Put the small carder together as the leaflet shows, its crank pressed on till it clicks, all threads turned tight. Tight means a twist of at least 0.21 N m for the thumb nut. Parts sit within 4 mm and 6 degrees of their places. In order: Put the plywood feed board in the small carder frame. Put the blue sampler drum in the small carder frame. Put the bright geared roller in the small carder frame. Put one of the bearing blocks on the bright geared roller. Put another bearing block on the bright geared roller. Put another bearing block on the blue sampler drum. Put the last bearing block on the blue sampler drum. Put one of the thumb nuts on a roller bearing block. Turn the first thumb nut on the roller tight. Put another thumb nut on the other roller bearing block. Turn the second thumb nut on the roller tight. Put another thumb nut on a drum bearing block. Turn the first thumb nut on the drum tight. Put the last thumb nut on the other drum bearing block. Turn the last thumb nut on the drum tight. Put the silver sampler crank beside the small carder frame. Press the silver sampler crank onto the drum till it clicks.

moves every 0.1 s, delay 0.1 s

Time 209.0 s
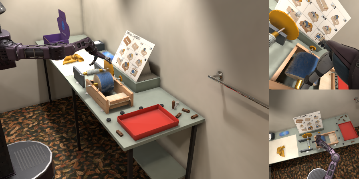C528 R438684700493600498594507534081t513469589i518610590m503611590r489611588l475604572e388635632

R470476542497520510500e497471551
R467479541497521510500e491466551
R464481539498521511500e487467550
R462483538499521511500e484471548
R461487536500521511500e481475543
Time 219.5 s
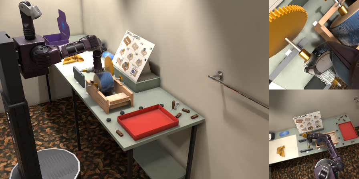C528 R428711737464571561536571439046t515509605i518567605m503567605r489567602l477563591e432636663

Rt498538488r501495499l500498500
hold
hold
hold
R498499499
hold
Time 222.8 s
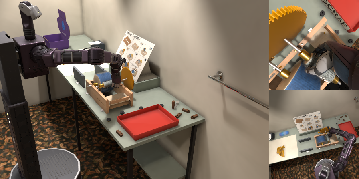C528 R467706670465571562539571441046t513509605i518567605m504567605r490568602l477564591e447633599

R498498501
hold
hold
R499498500
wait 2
R499500500500501500500
R499502500499502501500
R499506499
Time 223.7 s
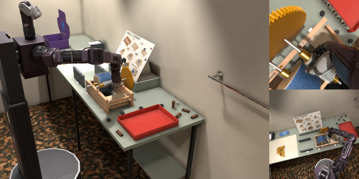C528 R467706670465571562538571441046t512509605i518567605m504567605r490568602l477565591e447633600

R499509499499501501500
R499511499
R499511500
R499510500
R498509500
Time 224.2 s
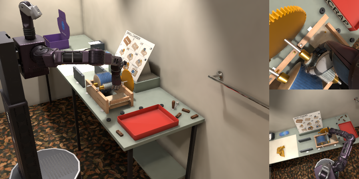C528 R467712670465571561536571439046t512509605i518567605m504567605r490568602l477565591e448636601

R499507501
R499506500
R499505500
R498503500
Rt501538489r500495500
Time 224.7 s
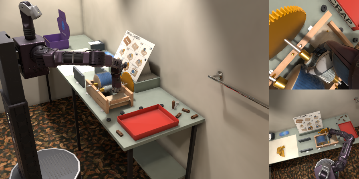C528 R467716670465571561536571439046t512509605i518567605m504567605r490568602l477565591e448638602

R499499500
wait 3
Rt500520497i500489499m500494499r500497500l500498500
R499498499t500501500i500500501m500499500r500499500l500501500
R500496498t500498500i500502500m500502500r500502500l500502500
R501494496t500496500i500504500m500504500r500504500l500504500
R503489492t500492499i500507499m500507499r500508500l500509500
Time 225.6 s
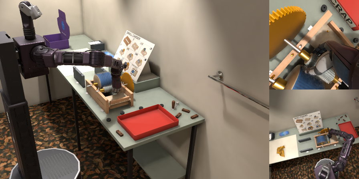C528 R468715669465571561536571439050t513507605i518569606m503570606r490569602l477566591e448638601

R505486488500499500500t500495500m500507500r500506500l500509500
R507484484498494500500t500499500i500502500m500502500r500502500l500506500
R507485482495488500500t500503500i500499500m500499500l500501500
R507485479492481499500e498491496
R505488476490476498500e498488498
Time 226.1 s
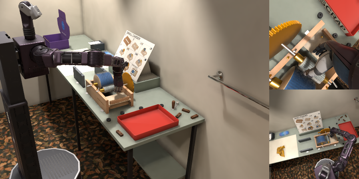C528 R471709662459573555543568441058t513504604i518574605m503574605r490575603l477575592e447635597

R505490474490472496500t500501500m500499500
R505491472490471495500
R505493471490470494500
R504494471490470493500
R504496472491471492500
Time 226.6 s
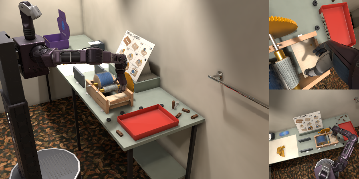C528 R474705647448583518573555459056t513505604i518573605m503573605r490574603l477575591e445631593

R504496473492471492500
R503498474493471491500e493496482
R503499474494471490500
R502501475495471489500
R502503476496471489500
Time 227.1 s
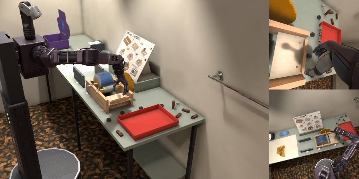C528 R477704632461591484592538495056t513505604i518573605m503573605r490574603l477575591e441630583

R502504476497471489500e484520465
R503505477498471489500e480524462
R503507477500472489500e476523461
R502508479501471489500e474520463
R502509480502471489500e472518466
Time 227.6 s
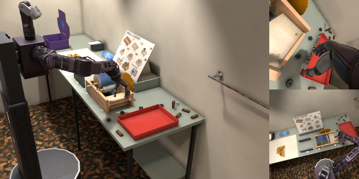C528 R480707620492595469589521541056t513505604i518573605m503573605r490574603l477575591e431640565

R502511482503471489500
R502512484504472489500
R501512487505474490500
R501510492504480493500
R500508496503487495500
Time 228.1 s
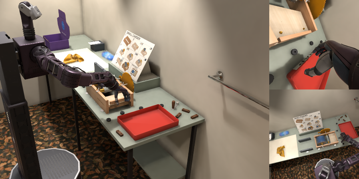C528 R482713612523595478562503578056t513505604i518573605m503573605r490574603l477575591e420645554

R500504499501493498500
hold
hold
hold
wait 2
R500500502
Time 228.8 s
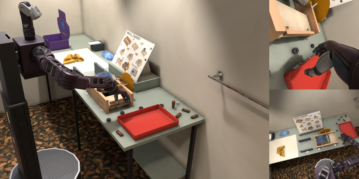C528 R482714611527595482555500583056t513505604i518573605m503573605r490574603l477575591e419646553

hold
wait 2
R499500501
B499498501
B498495504
B496491507
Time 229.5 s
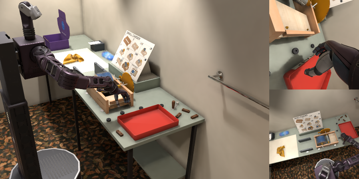C528 R482714612527595482555500584056t513505604i518573605m503573605r490574603l477575591e420646553

B494487509
B492483512
B490480515
B489476517
B488472519
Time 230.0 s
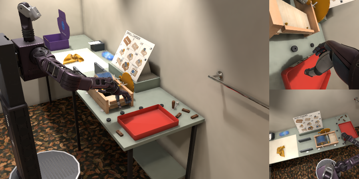C528 R485714609528595483551500586056t513505604i518573605m503573605r490574603l477575591e425646547

B486468522
B484466525
B483463527
B482459529
B481455532
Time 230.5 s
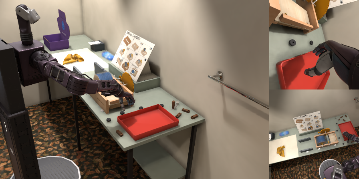C528 R491714603529595485544501590056t513505604i518573605m503573605r490574603l477575591e437646536

B480453533
B478451535
B477448537
B477446539
B476443540
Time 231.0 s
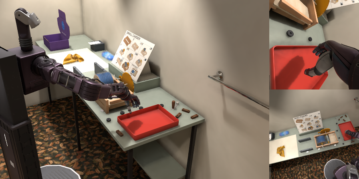C528 R500714596531595489532500595056t513505604i518573605m503573605r490574603l477575591e456646522

B475440542
B474439543
B473437545
B473436545
B473436545
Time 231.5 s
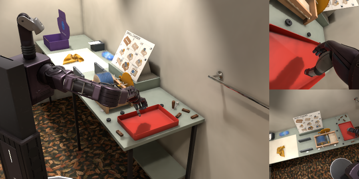C528 R513714589532595494517500599056t513505604i518573605m503573605r490574603l477575591e481646509

B472435547
B472433548
B472433548
B471432548
B471433547
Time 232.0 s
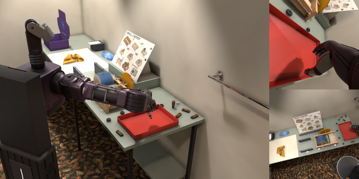C528 R527714584532595500500500600056t513505604i518573605m503573605r490574603l477575591e510646499

B471432547
B472434547
B472434547
B473435546
B473436545
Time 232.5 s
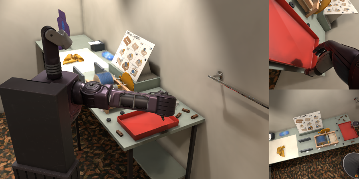C528 R543714581532595505483500598056t513505604i518573605m503573605r490574603l477575591e540646495

B474437544
B474439543
B475441542
B475443541
B476445539
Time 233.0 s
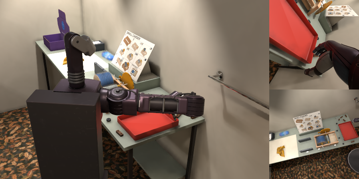C528 R558714580531595510467500595056t513505604i518573605m503573605r490574603l477575591e568646495

B477447537
B479450536
B480453534
B480455532
B481458530
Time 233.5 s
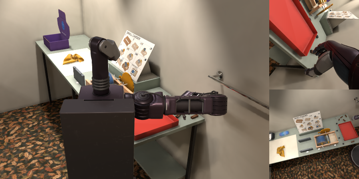C528 R570714582529595514455500589056t513505604i518573605m503573605r490574603l477575591e591646499

B483461528
B484465525
B486468522
B487472520
B489475518
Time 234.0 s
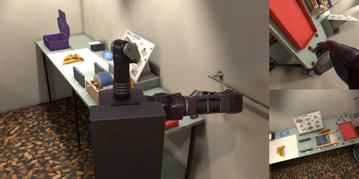C528 R578714584528595517447500585056t513505604i518573605m503573605r490574603l477575591e606646503

B490479516
B492482513
B494486510
B495490507
B497494504
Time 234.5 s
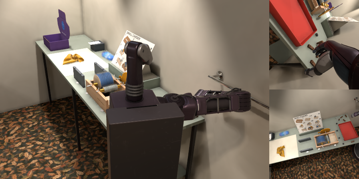C528 R582714586527595518443500582056t513505604i518573605m503573605r490574603l477575591e614646506

hold
hold
hold
Ri500501500
Rt500496501i500505501m500503501r500492498l500498501
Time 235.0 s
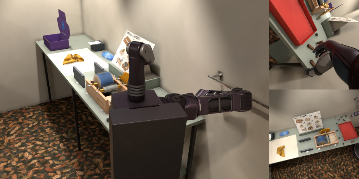C528 R583714586527595518443500582056t513505604i518573605m503573605r490574603l477575591e614646506

Rt500490500i501511500m501509500r501472489l502482501
Rt500487499i502511500m501514500r501464472l505462489
Rt500488498i502510498m502513499r502469461l505460469
Rr501485467l503477459
Rm501504500l501494469
